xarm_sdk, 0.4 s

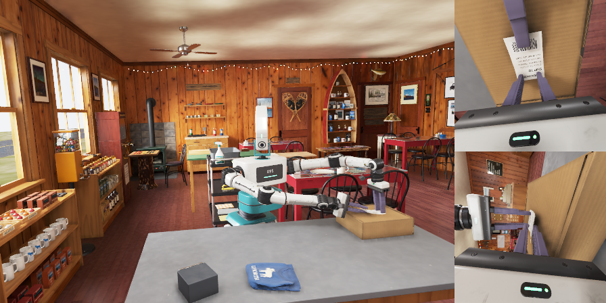R 588 304 111, 34 91 -26, -9 -24 -97, 12. L 623 393 102, 5 10 -99, -93 37 -1, 36. Base. Camera 1606 -1118 672, -86 48 -13, 49 87 -4
right.set_servo_cartesian([588.1, 304.2, 110.9, -105.0, 0.2, -20.4])
right.set_gripper_position(81)
left.set_servo_cartesian([623.2, 392.9, 101.7, -179.4, 6.7, -111.7])
left.set_gripper_position(239)
base.move(0.0, 0.0, 0.0)

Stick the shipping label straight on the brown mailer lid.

right.set_servo_cartesian([580.4, 282.6, 112.4, -105.1, 0.3, -20.3])
left.set_servo_cartesian([623.4, 394.2, 96.8, -179.7, 6.9, -111.6])
base.move(0.1, -0.1, 0.0)
